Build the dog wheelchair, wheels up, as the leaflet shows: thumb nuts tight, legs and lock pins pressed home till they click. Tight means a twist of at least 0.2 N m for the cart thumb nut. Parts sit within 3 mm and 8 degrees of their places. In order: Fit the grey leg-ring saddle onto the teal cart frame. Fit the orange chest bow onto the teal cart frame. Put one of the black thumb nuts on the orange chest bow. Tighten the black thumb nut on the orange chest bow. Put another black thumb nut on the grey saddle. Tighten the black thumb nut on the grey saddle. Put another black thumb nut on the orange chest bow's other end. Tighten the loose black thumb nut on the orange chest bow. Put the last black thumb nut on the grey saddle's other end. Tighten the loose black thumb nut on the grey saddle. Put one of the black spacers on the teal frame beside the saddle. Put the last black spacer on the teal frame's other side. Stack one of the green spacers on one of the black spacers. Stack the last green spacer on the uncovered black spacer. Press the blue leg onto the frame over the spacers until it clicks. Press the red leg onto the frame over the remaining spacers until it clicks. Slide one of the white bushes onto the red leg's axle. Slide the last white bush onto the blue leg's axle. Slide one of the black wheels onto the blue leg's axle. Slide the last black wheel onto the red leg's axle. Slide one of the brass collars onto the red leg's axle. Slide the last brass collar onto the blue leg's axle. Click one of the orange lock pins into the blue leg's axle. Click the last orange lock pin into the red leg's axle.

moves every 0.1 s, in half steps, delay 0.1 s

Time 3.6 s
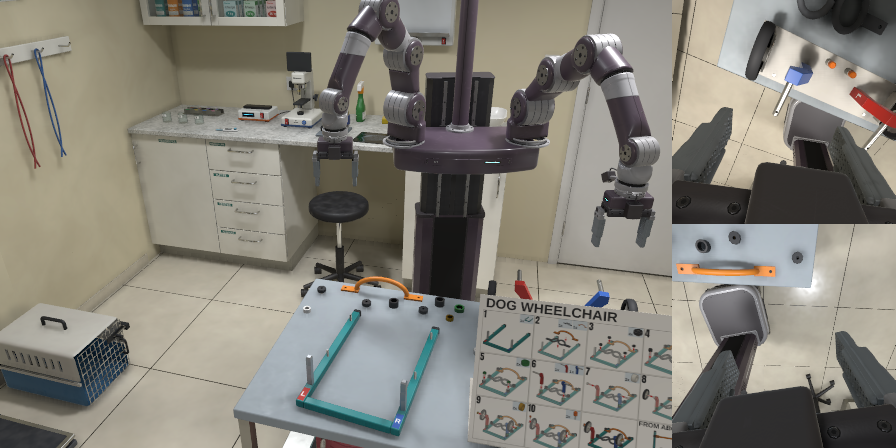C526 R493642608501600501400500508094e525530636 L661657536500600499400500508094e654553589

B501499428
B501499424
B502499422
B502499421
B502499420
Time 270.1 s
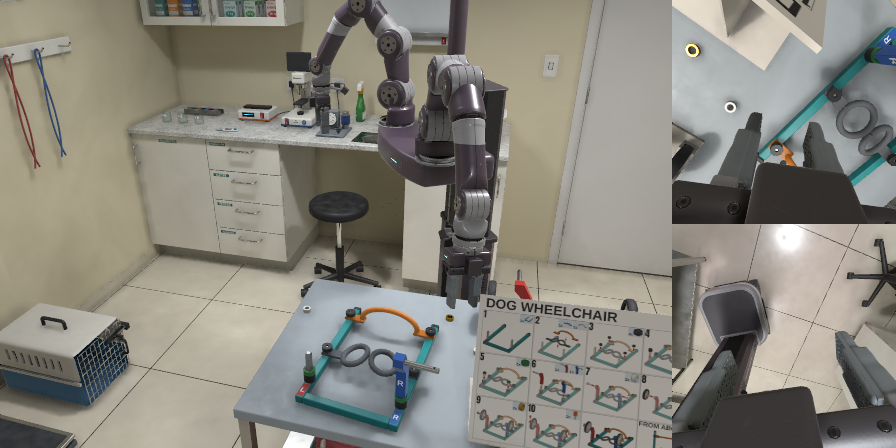C526 R481642743501600500477500597094e519531722 L567675504495599484404491475042e568564557

L589508575521442508500
L588510576521442508500
L587512574519444509500
L587514574519446509500
L587516574517450507500
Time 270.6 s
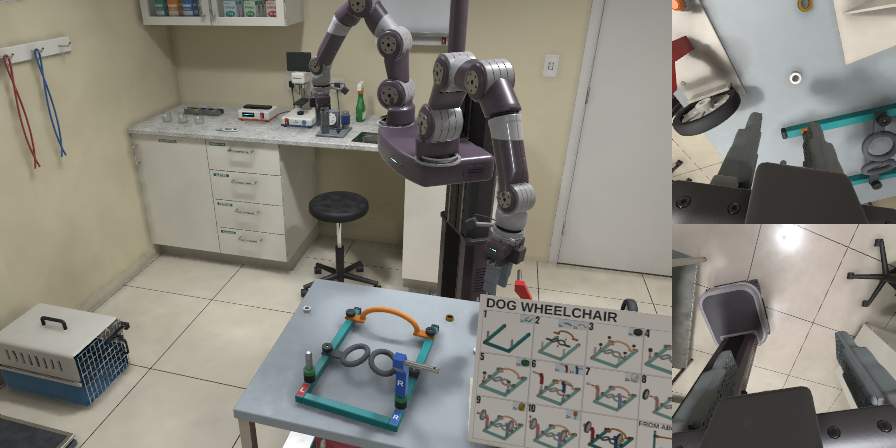C526 R481642743501600500477500597094e519531722 L591677525489599499432492427042e585562561

L585516573514454506500
L576514567512464507500
L565512556510472505500
L548510540509482502500
L528506525506490500500
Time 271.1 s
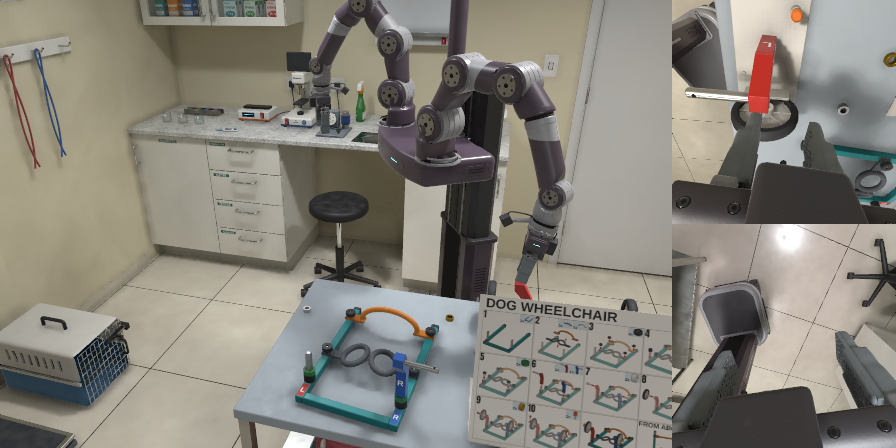C526 R482642743501600500477500597094e519531722 L614682544480598505467498406042e604566569

L517502514502494499500
L509502508
hold
L501500502
hold
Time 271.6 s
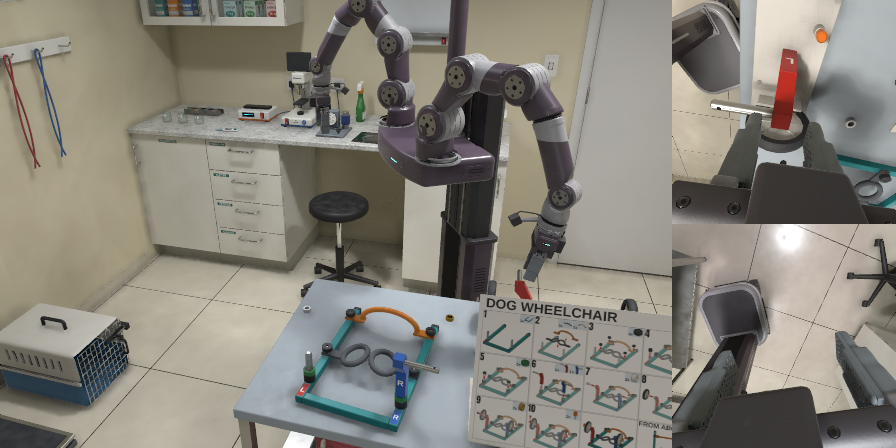C526 R481642743501600500477500597094e519531722 L617683547480598506471500404042e606567570

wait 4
L498500499
hold
hold
L498498501
hold
L501508502
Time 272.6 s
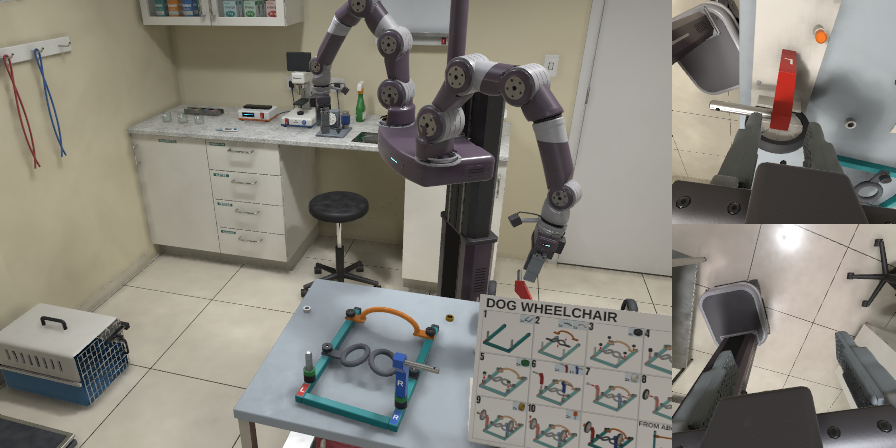C526 R481642743501600500477500597094e519531722 L617683546480598506471500404042e606567569

L502528501
L504538501500498500500
L504536501
L502532501
L499528502
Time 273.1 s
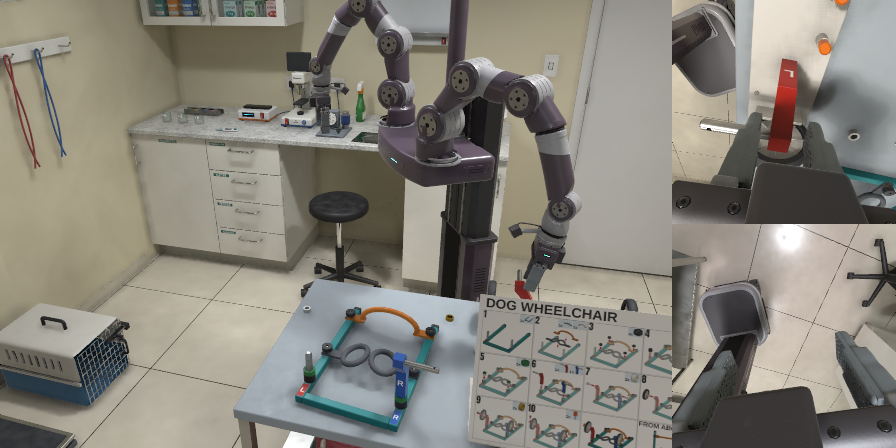C526 R482642743501600500477500597094e519531722 L618691547479598506471500404042e608573568

L498526501
L498522501
L498514501
hold
hold
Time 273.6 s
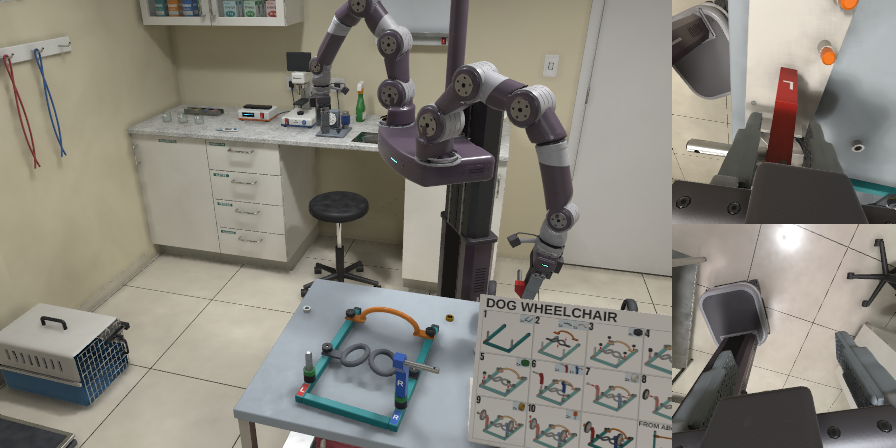C526 R482642743501600500477500597094e519531722 L618697546479598506471500404042e610579566

L499498502499500498460
L499498502499500498460
L498498501500500500466
hold
hold
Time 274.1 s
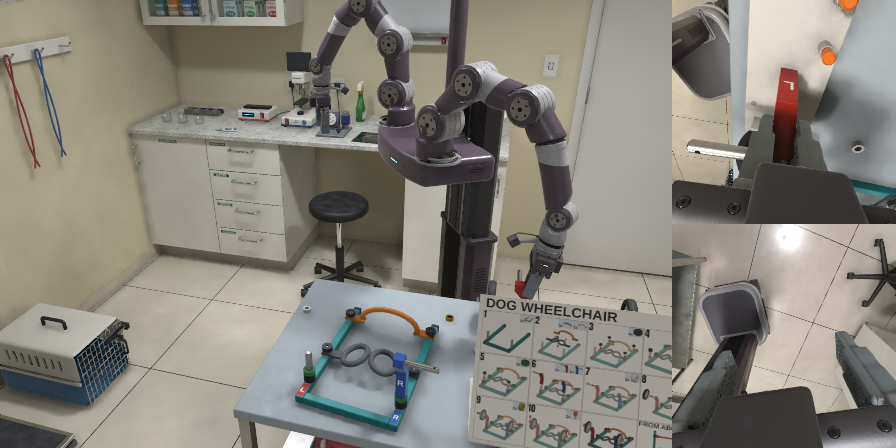C526 R482642743501600500477500597094e519531722 L618697547480598506471500404021e610578566

hold
L499478502
L496454501
L496440499
L494434493
L492436473
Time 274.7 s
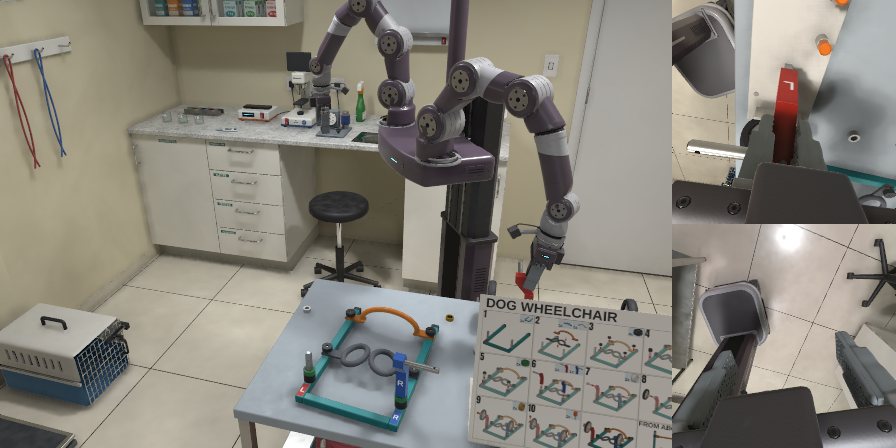C526 R482642743501600500477500597094e519531722 L618687546480598506471500404021e607569568

L492444452
L490452438
L490458432
L493470448
L494480466
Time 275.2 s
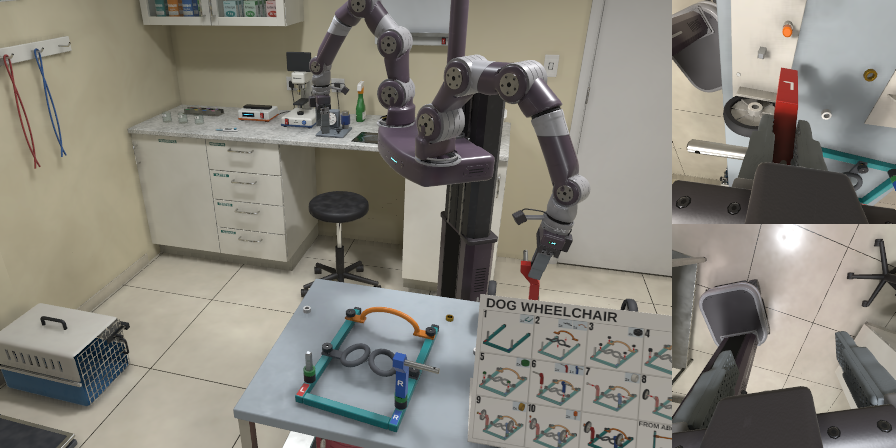C526 R481642743501600500477500597094e519531722 L616675533480598506471500404021e602564565

L497486482
L498492492
hold
hold
hold
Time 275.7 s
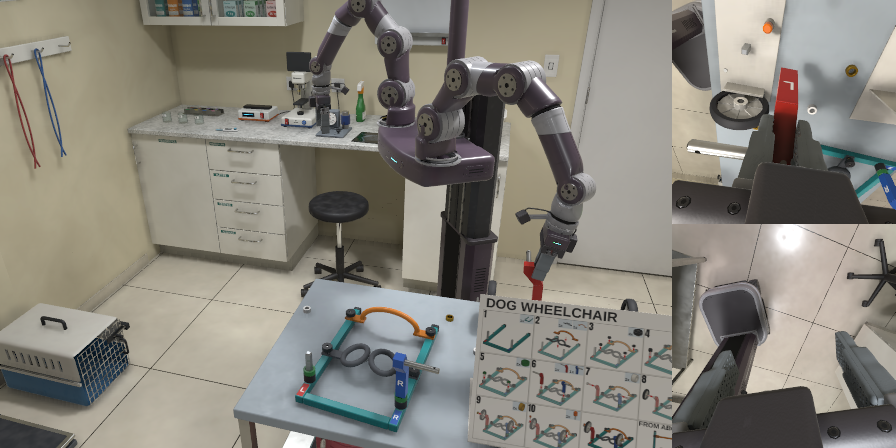C526 R481642743501600500477500597094e519531722 L615672528480598506471500404021e601564563

B504497496
B513490486
B525481473
L487492506 B533475465
B534474464
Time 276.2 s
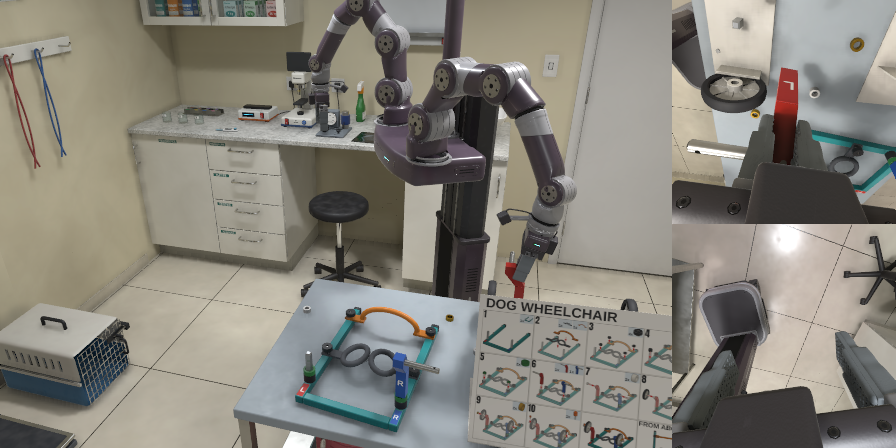C526 R479641751500600500483500599094e515531727 L600672529480598507466500406021e590564565

B529478470
B517487482
B507497490
B507505484
B513511470
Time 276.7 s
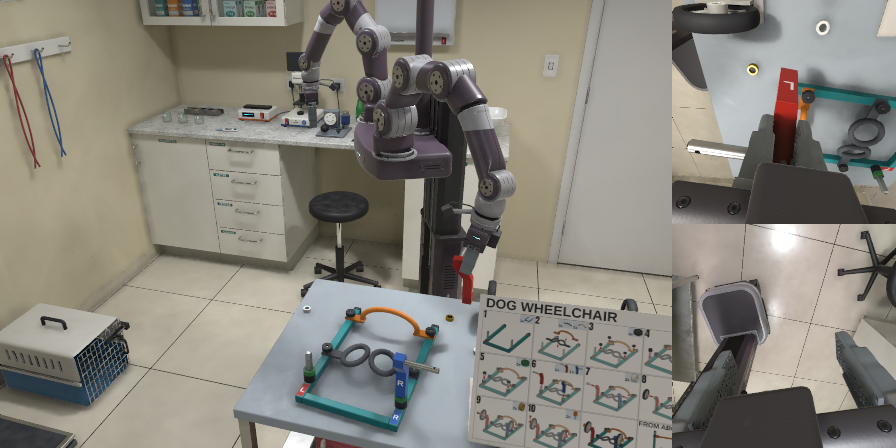C526 R473642765501600499491501600094e507530738 L574671533481598508458500409021e567564570

B521516455
B528519443
B532521436
B533521433
B532520435
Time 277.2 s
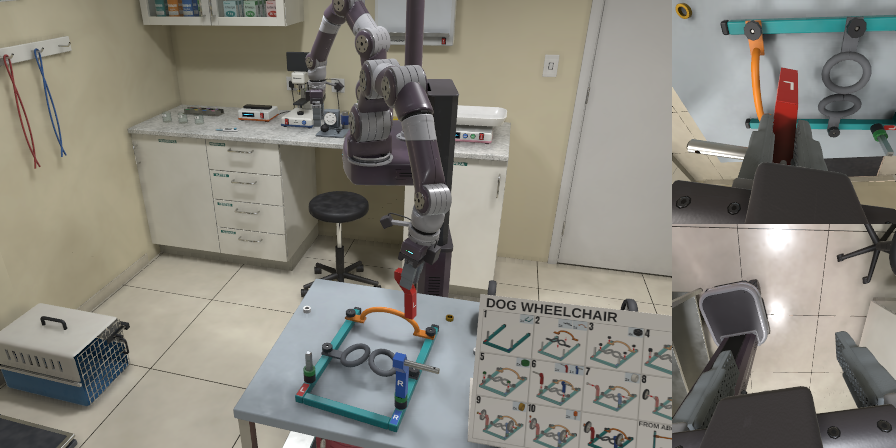C526 R478642768501600500511500599094e507531736 L531672520484598512441500420021e535564559

B528518443
B522515454
B515511467
B507505484
hold
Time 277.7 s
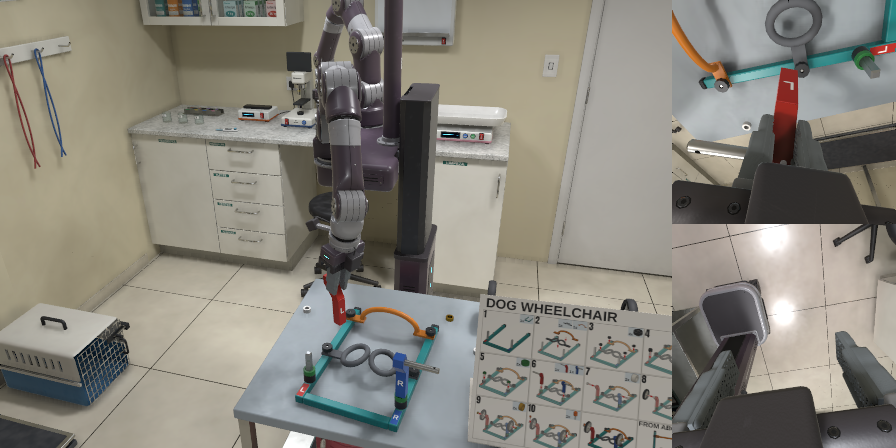C526 R484642770501600499529500596094e507531733 L493672517486598515427500431021e500564555

hold
hold
hold
hold
hold
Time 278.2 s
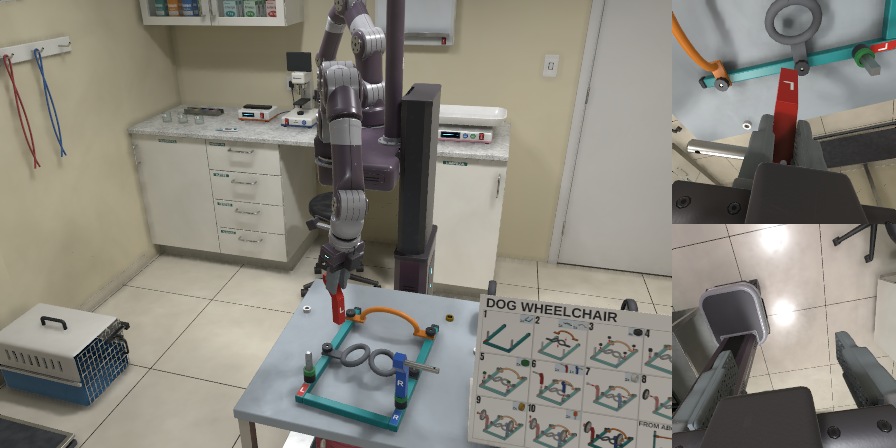C526 R485642770501600499529500596094e507531733 L493672517485598515427500431021e499564555

hold
hold
L496496495499484496500
L490496486498464494500
L486496481497446490500
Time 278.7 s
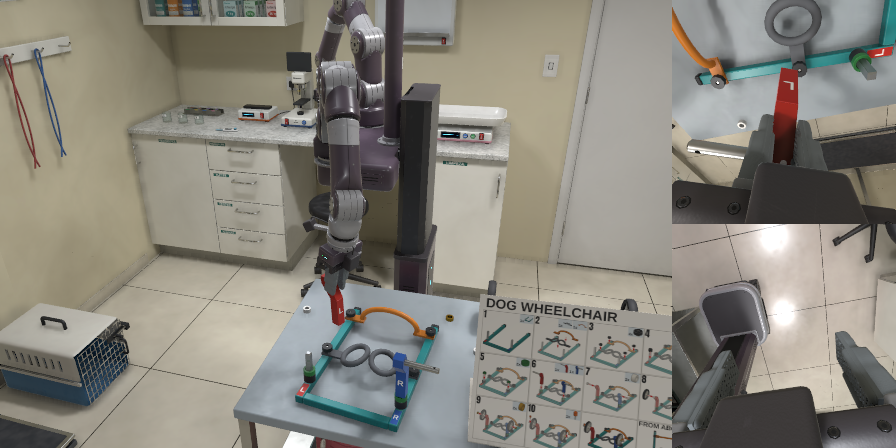C526 R485642770501600499529500596094e507531733 L492672516486598513437501422021e498564555

L484496480495432489500
L484496480493426492500
L487496483494426495500
L488494483493424498500
L488494483493424498500
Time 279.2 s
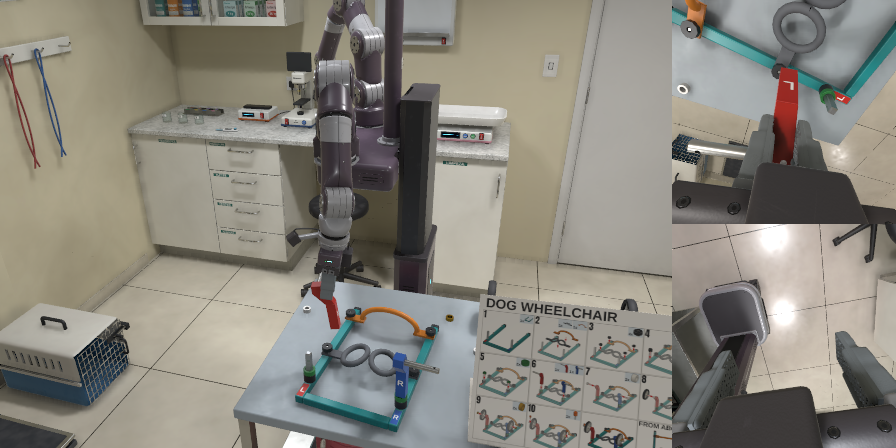C526 R485642770501600499529500596094e507531733 L488671510488599501494500400021e495562556

L488496483494426500500
L488496481493426504500
L486496481493424506500
L487494483492426509500
L486494481493430511500
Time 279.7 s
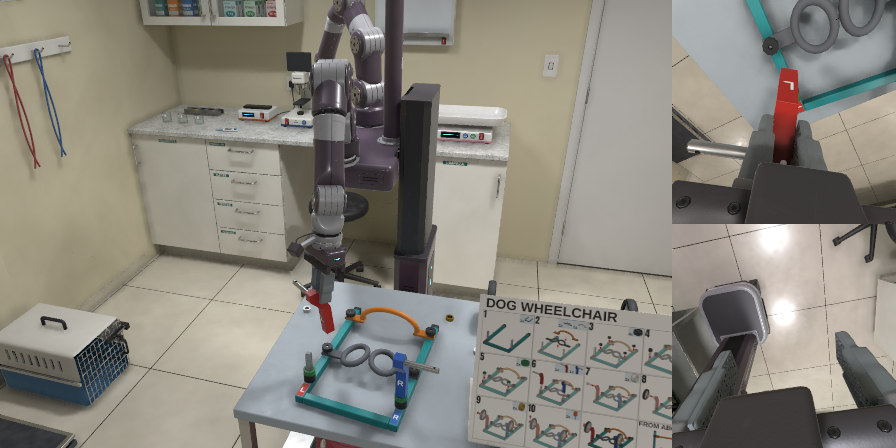C526 R485642770501600499529500596094e507531733 L485671505490599486562496422021e493561557

L486494481493436511500
L487496485494452508500
L491496490498468507500
L494496495499482504500
L497496497499490502500
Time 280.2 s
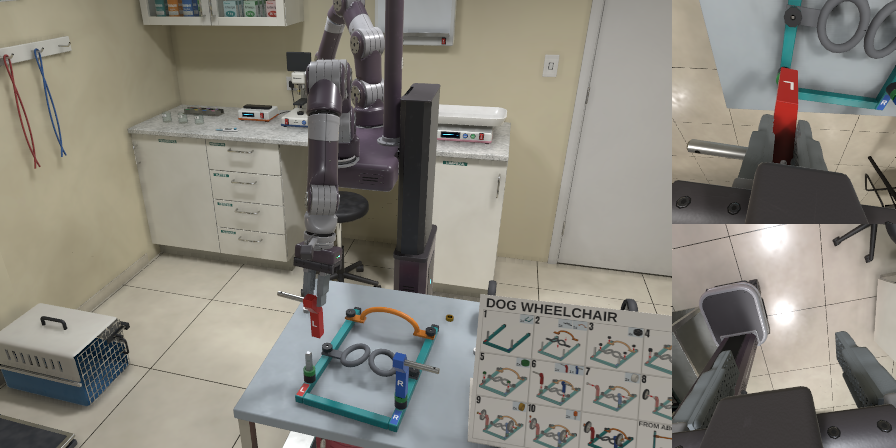C526 R485642770501600499529500596094e507531733 L482670500490597477591500459021e491560557

hold
hold
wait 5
L495500489
L488504474
L483508465
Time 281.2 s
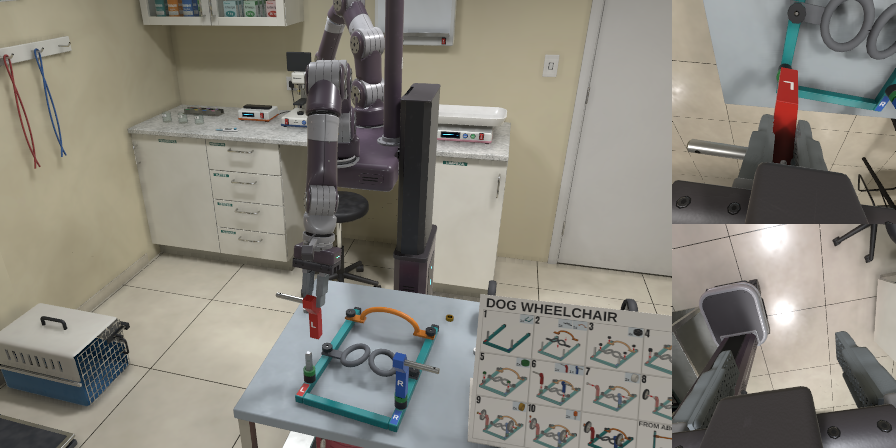C526 R485642770501600499529500596094e507531733 L481670498490597477592500461021e490562555

L483508465498500499500
L486504475
L492500488
L497502497
L500504500
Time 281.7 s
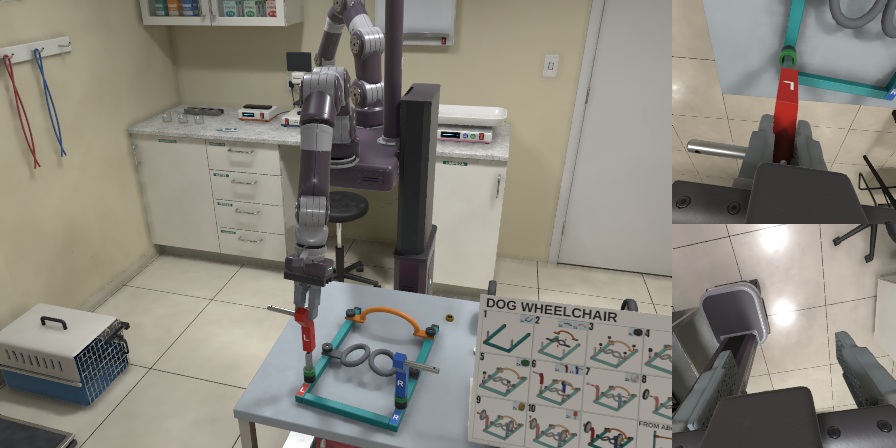C526 R485642770501600499529500596094e507531733 L477673491491597476592499461021e488566552

L501506502
L501508502
L501508502
L501506502
hold
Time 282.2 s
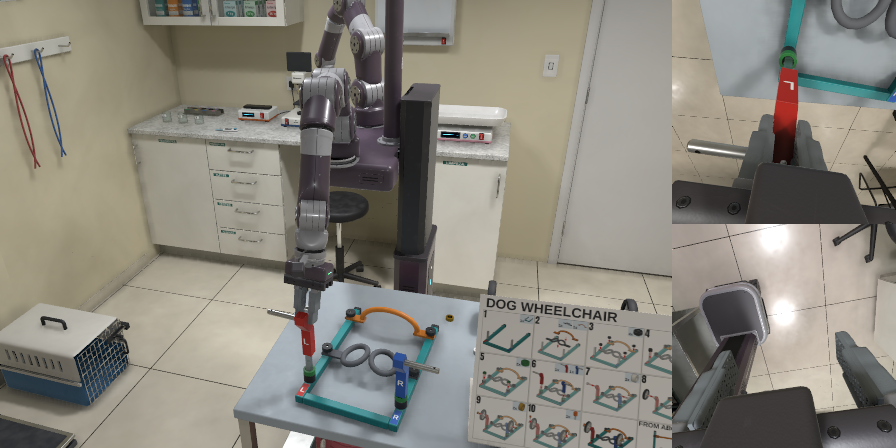C526 R485642770501600499529500596094e507531733 L477675490490597476592499461021e488568551

hold
hold
L501516504
L501534504
L501538504
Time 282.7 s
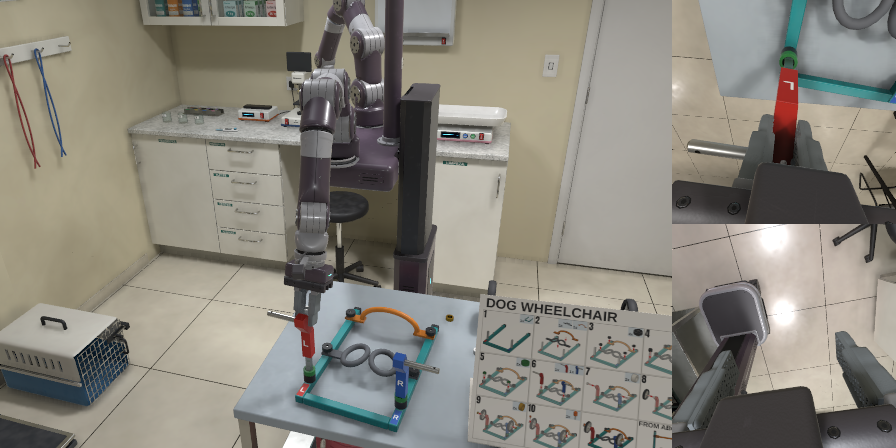C526 R485642770501600499529500596094e507531733 L477678491490597476592499461021e488571550

L501534504
L501526504502498499500
L501516504
L501512504
L501514504
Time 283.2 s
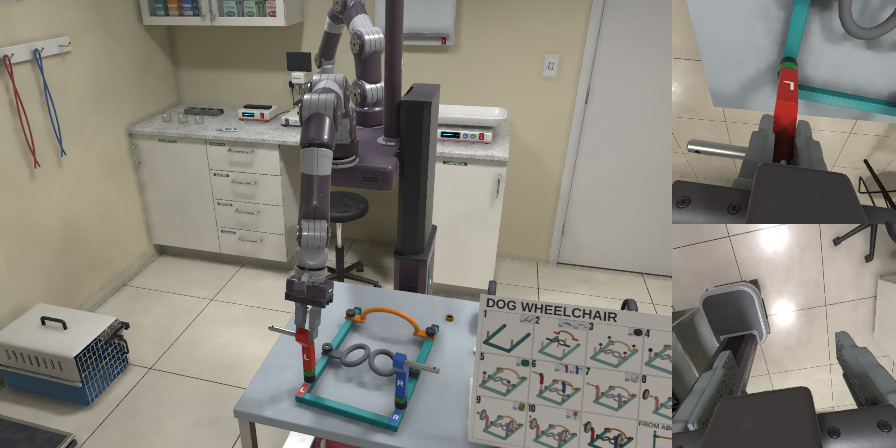C526 R485642770501600499529500596094e507531733 L477686490491597476593500462021e487576548

hold
L501512504
L501504504
L501496504
L501494504
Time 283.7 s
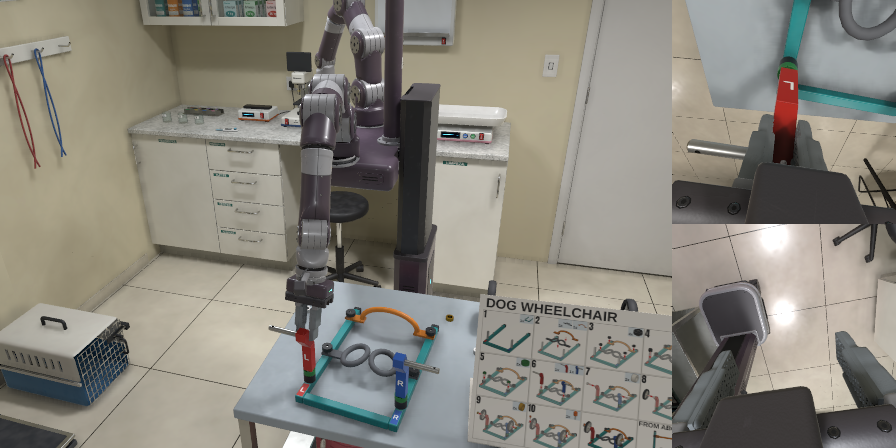C526 R485642770501600499529500596094e507531733 L477686490490596476593500462021e487576548

hold
hold
hold
hold
hold
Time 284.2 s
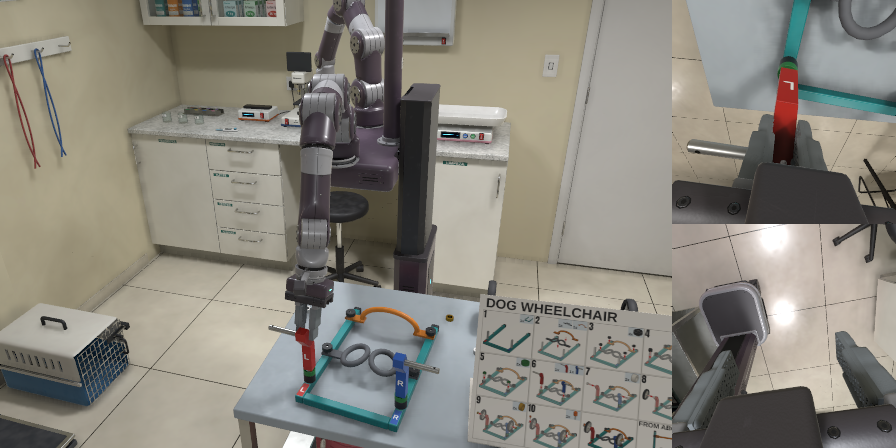C526 R485642770501600499529500596094e507531733 L477685491490597476592500462021e487575548

L501504504
L501510504
L501514504
L501520504
L501522504
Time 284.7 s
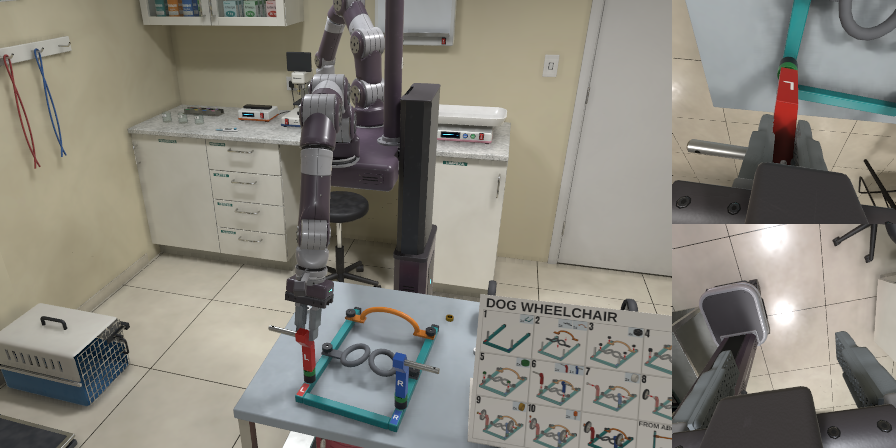C526 R485642771501600499529501596094e507531733 L477686490490597476592500462021e487577547

L501518504
L501506504
L501494504
L501492504
hold
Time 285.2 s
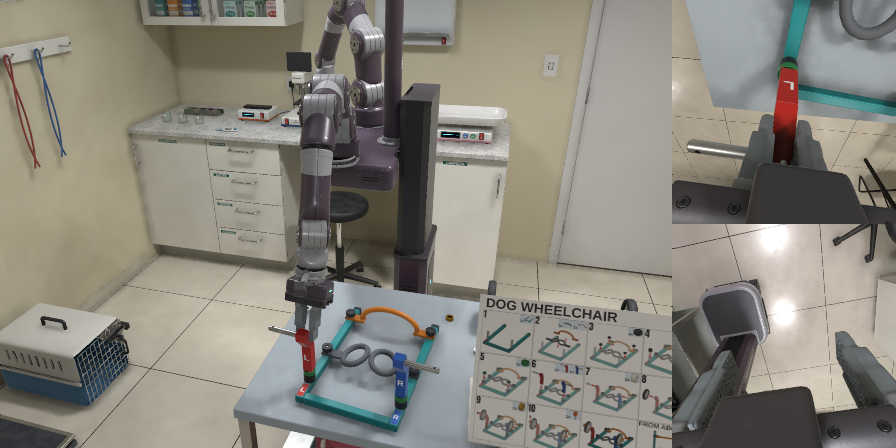C526 R485642770501600499529500596094e507531733 L477686491490596476592500462021e487576548

hold
L503492503500500500514
hold
hold
L499498502501500498500
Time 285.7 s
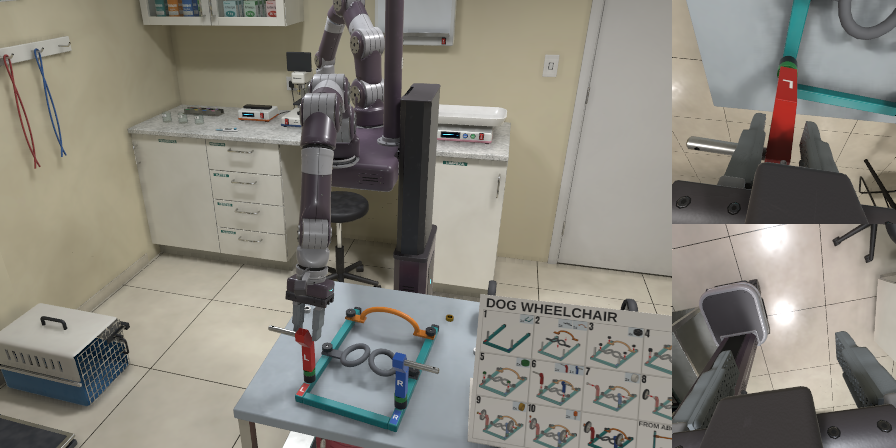C526 R485642770501600499529500596094e507531733 L477685491490597476592500462035e488575548

L499496502
L501476502
L501452502
L501428502500502500500
L501418504500504500507
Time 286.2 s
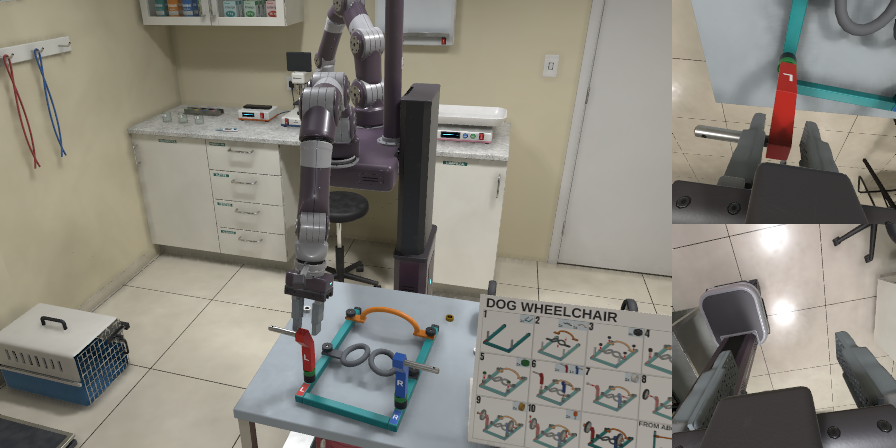C526 R485642770501600500529500596094e507531733 L477680491491597476592499462035e487571549

L502434512503516495500
L498460521503530489500
L495490533506542484500
L497516545507550481500
L496526549509560481500
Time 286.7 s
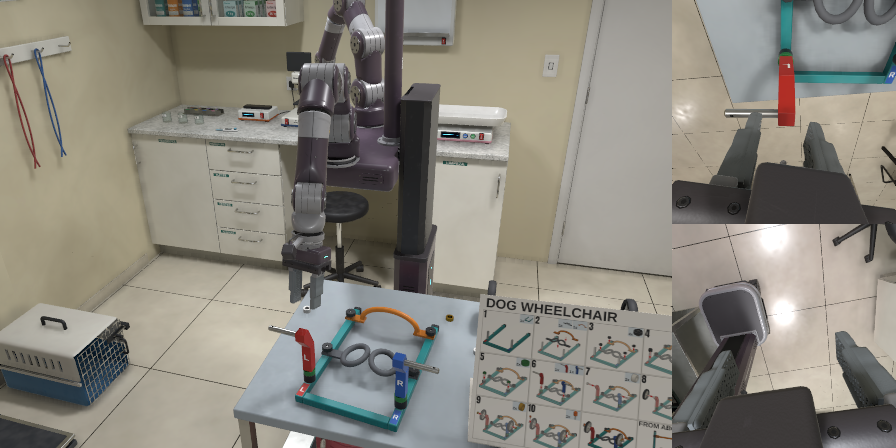C526 R485642770501600499529500596094e507531733 L477667496495598481579492439042e486560555

L496528549511566480500
L498526549513570479500
L497526547513570479500
L499524544511568480500
L500522542513570481500
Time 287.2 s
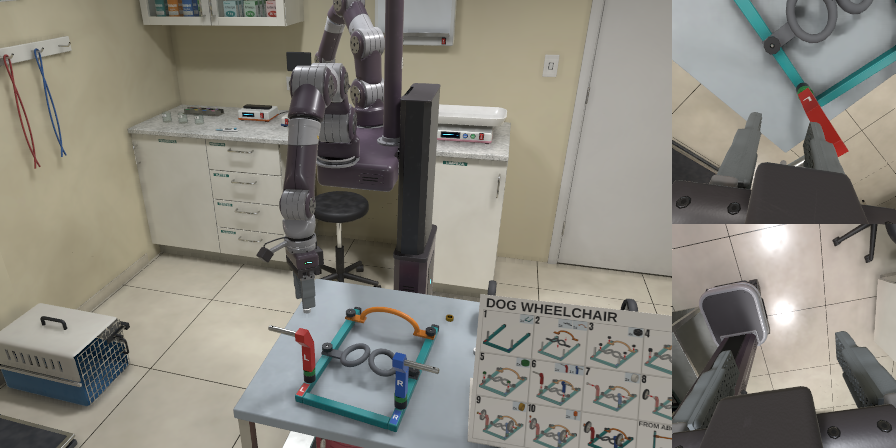C526 R485642770501600499529500596094e507531733 L476675509505599491524490403042e481563555

L499520540516568483500
L499520540516568483500
L499520538518568482500
L500520535518568482500
L500518535520568484500
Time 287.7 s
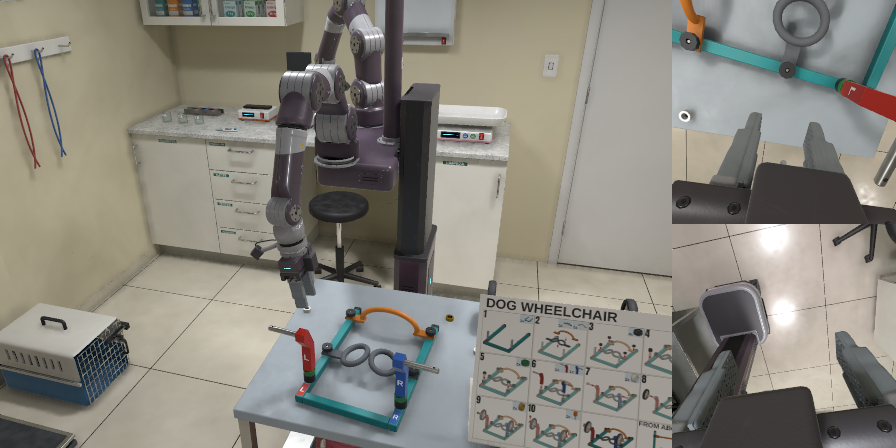C526 R485642770501600499529500596094e507531733 L476681518518598497464504407042e476565555

L500518535520568484500
L500518535522566483500
L500518535522566483500
L500518534525566484500
L502518533526566484500
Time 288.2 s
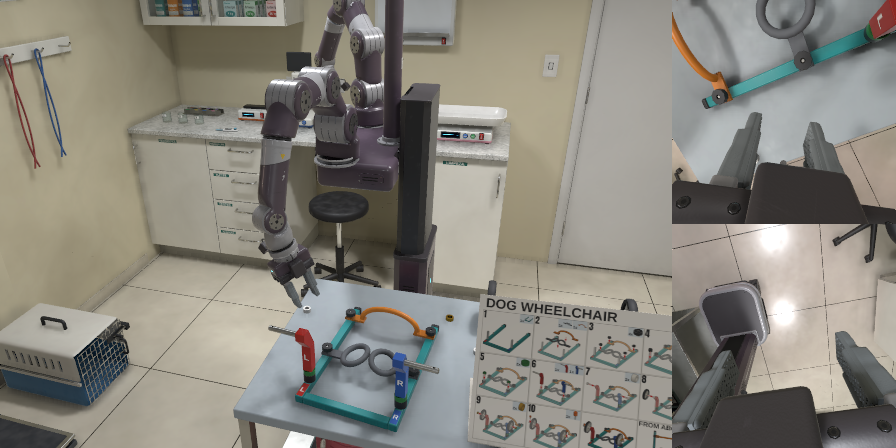C526 R485642770501600499529500596094e507531733 L475687529535594500415532458042e466571556

L502516533526564484500
L500518535528564481500
L500518534530564481500
L500518534530562481500
L500518535532562482500
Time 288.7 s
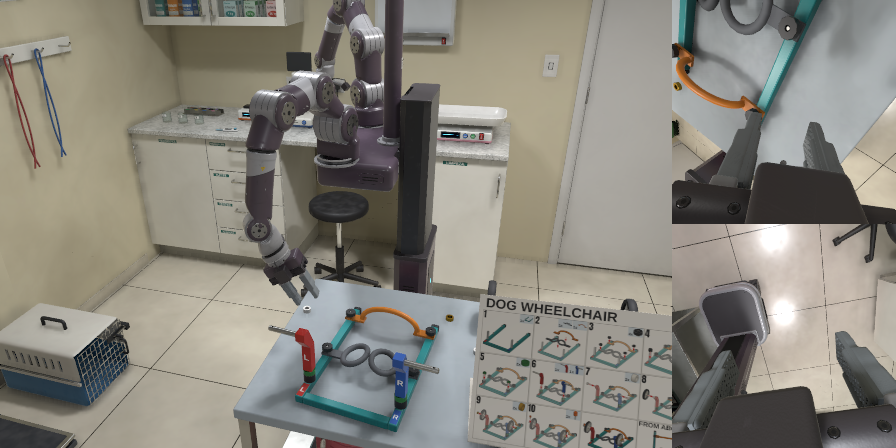C526 R485642770501600499529500596094e507531733 L475692537549587499414548518042e459576558

L500518535534562481500
L500518535535560479500
L500520535535558477500
L499522538535558477500
L499522540537558476500
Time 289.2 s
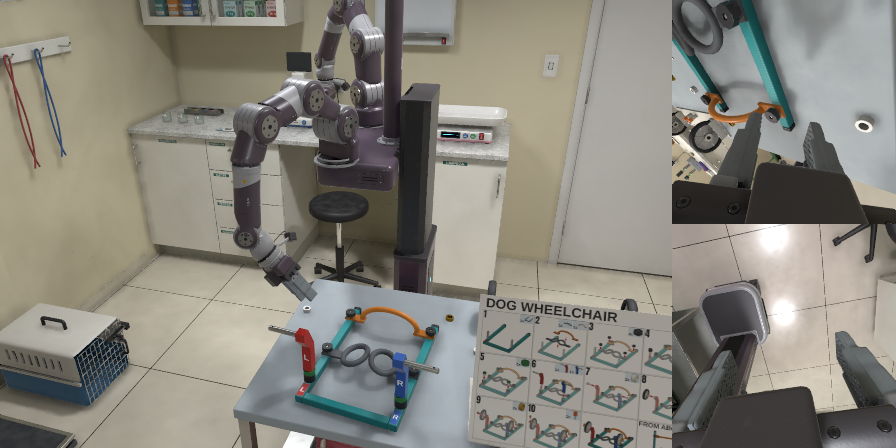C526 R485642770501600499529500596094e507531733 L475698547563577493453546575042e448585563

L498522542539556476500
L499524544540554473500
L497526545536548475500
L497526545533542478500
L498522536526532484500
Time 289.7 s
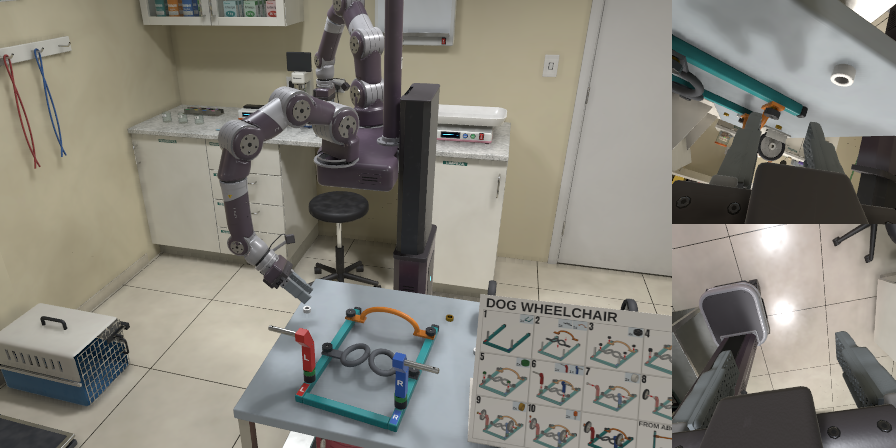C526 R484642770501600499529500596094e507531733 L474705558574565482509517598042e436598573

L499516525517520488500
L501508516508510493500
L501504510506506498500
hold
L502500501500500500500
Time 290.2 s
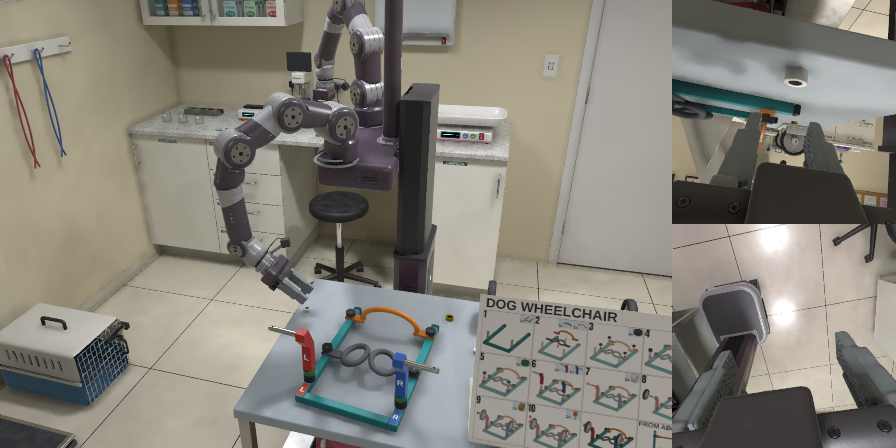C526 R484642770501600499529500596094e507531733 L473709565577560477529500596042e431605580

hold
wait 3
L502498499
L503498497
hold
hold
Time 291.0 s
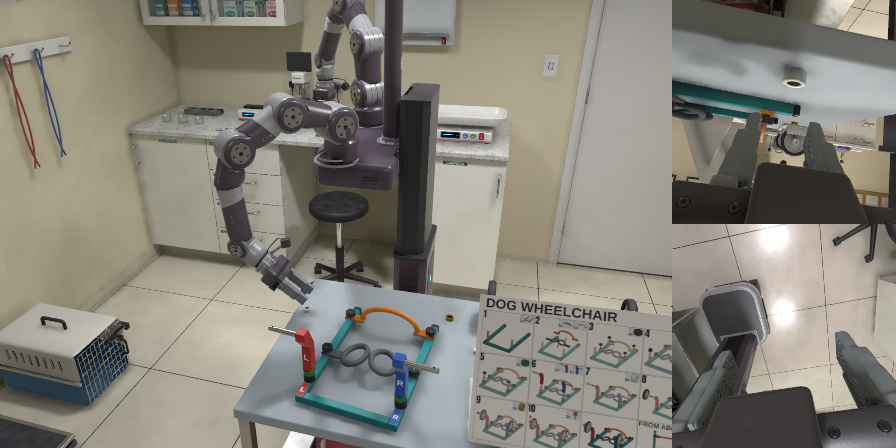C526 R484642770501600499529500596094e507531733 L473709565577560477528500596042e431605580

hold
L499518502
L497534505
L499534502
L501530502
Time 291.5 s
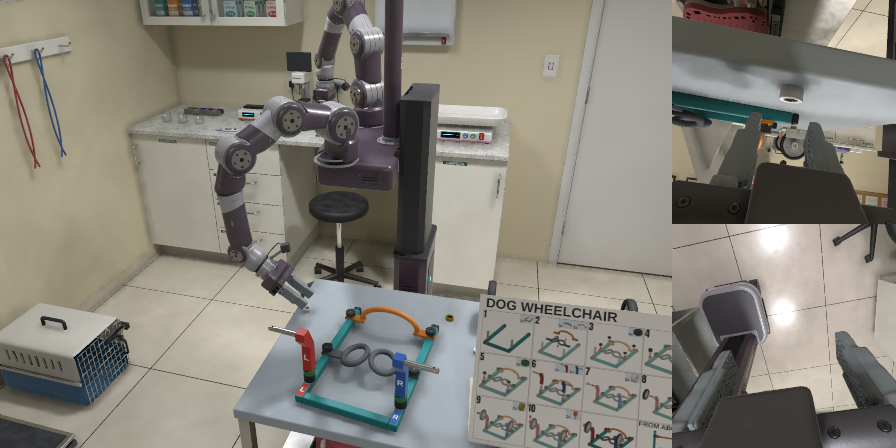C526 R484642770501600499529500596094e507531733 L473714565577560477528500596042e431609580

L502524501
L502518499
L500510500
hold
hold
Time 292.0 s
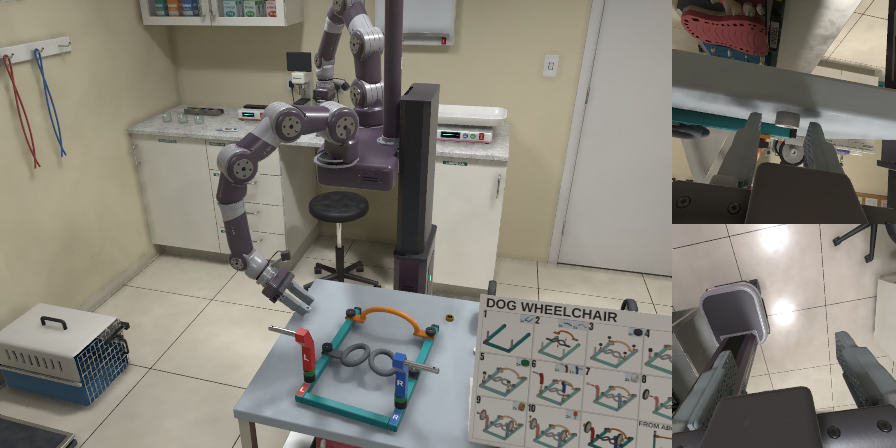C526 R484642770501600499529500596094e507531733 L473719566577560477528500596042e431616581

L502498499500500500460
L502498499500500500460
L502500501500500500462
hold
hold
hold
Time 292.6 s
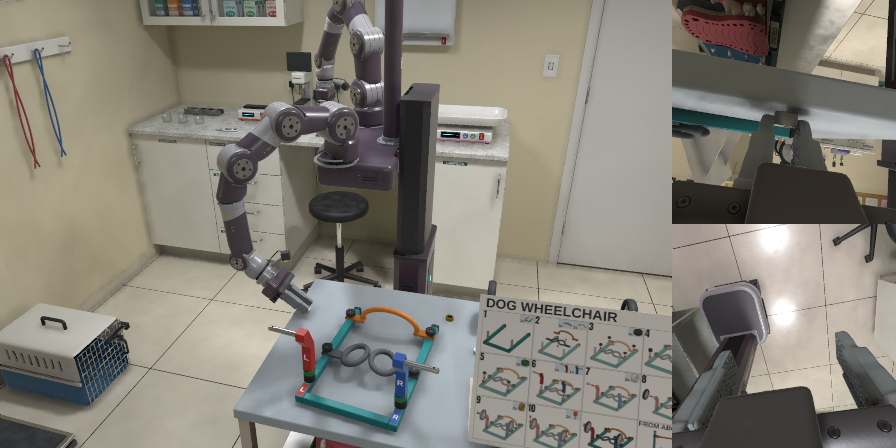C526 R484642770501600499529500596094e507531733 L473719566577559477528500596021e431616581

L502476499497496503500
L501452496490492507500
L494444481476482511500
L489446464462470518500
L485454450453460523500
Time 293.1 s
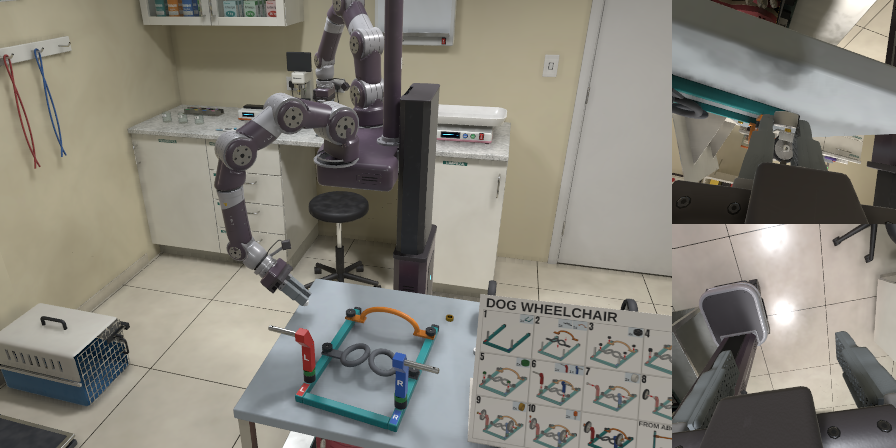C526 R484642770501600499529500596094e507531733 L471709563575562477518515597021e431606579

L481462445449458526500
L481468445447456526500
L482470447447454526500
L483470451448454528500
L484472455450454528500
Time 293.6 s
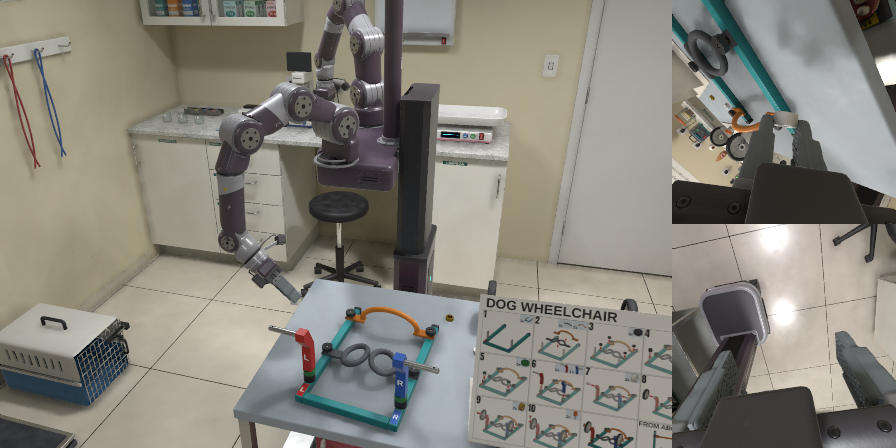C526 R484642770501600499529500596094e507531733 L466699546567570475464560571021e439591571

L484472455450452528500
L484474455450452528500
L485474457450452530500
L485474457452452529500
L485472457452450529500
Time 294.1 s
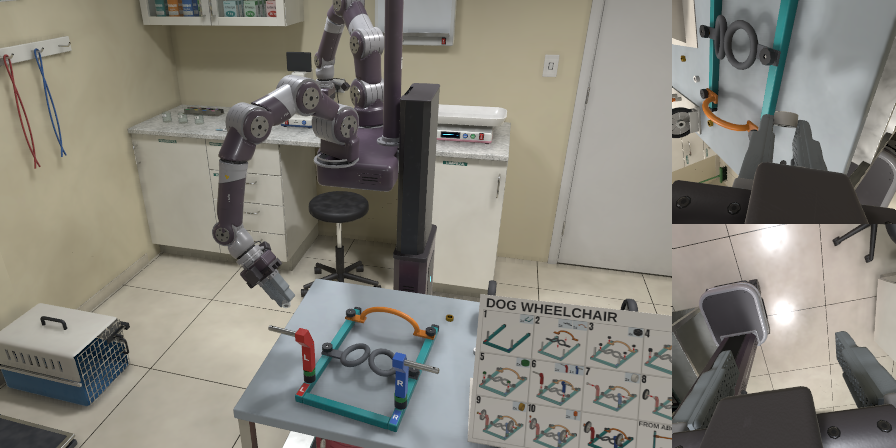C526 R484642770501600499529500596094e507531733 L461692534560574471425565513021e444585568

L487472456452450529500
L484472455453450531500
L484472455455450530500
L484472455455450530500
L483470451455450532500
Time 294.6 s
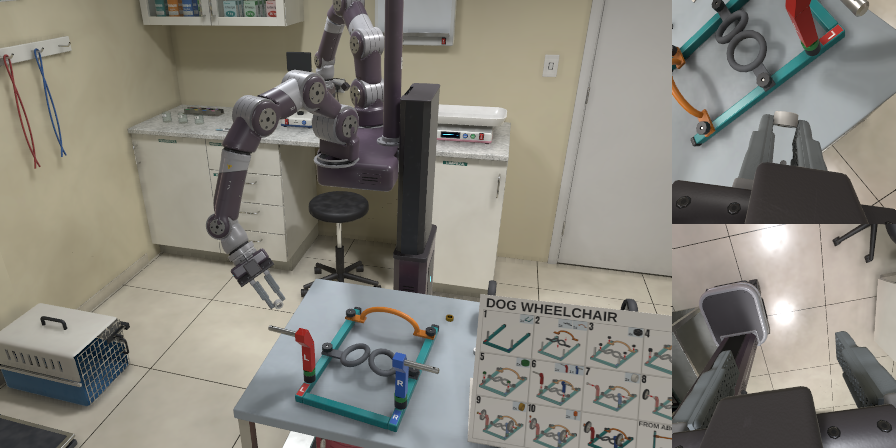C526 R484642770501600499529500596094e507531733 L457684521554577466420533450021e449580567

L482468447456448534500
L481466445457448532500
L483464443459452531500
L481464443462458528500
L485472457473470521500
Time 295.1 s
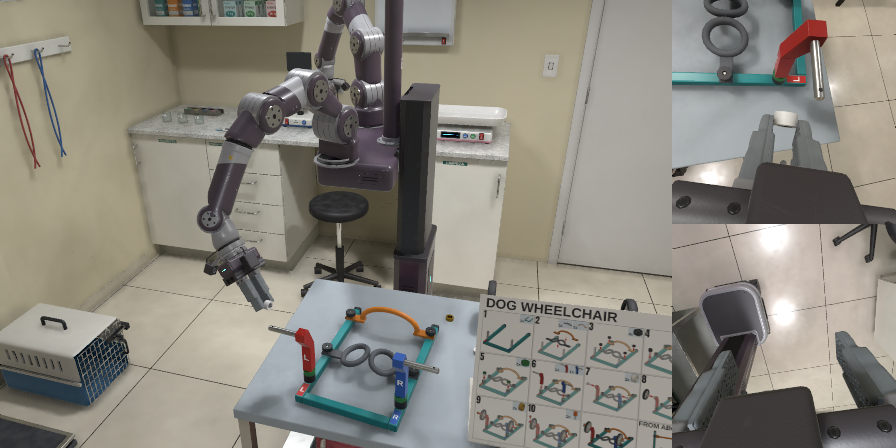C526 R484642770501600499529500596094e507531733 L451675505548578459451485414021e452579565

L491478469483480513500
L494484481490488507500
L497490489495494504500
hold
hold
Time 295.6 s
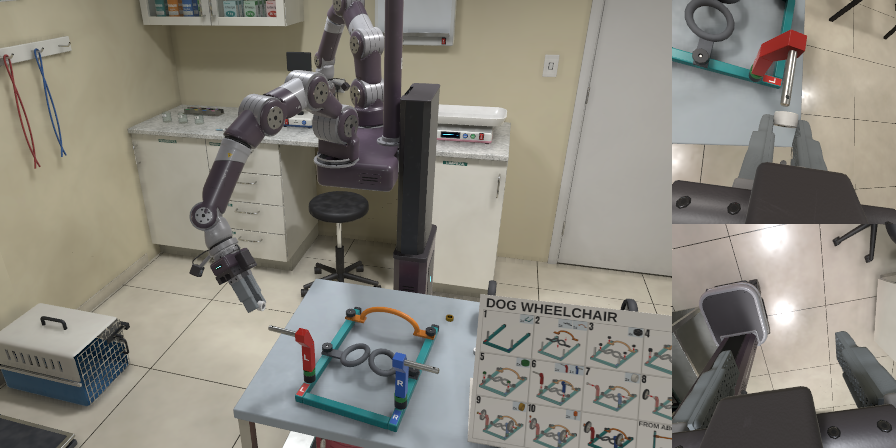C526 R484642770501600499529500596094e507531733 L449672499548577458462474411021e452579563

hold
hold
L502498501498500501500
L501498504
L501498504
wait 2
